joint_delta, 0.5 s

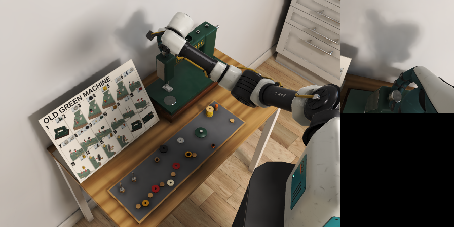R joints 36 38 69 8 -79 39, 528 -600 280, 0 0 -100, 59 -81 0, 18, tips 14 31 124, 24 63 125, 7 65 125, -10 42 56, -22 41 51. Torso joints 427. Base. Camera 261 391 1222, 15 -59 -80, -97 -24 0

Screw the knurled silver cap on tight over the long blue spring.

R511503506499482497518t500490501i499509500m500507500r500498503l500499503 B500500500
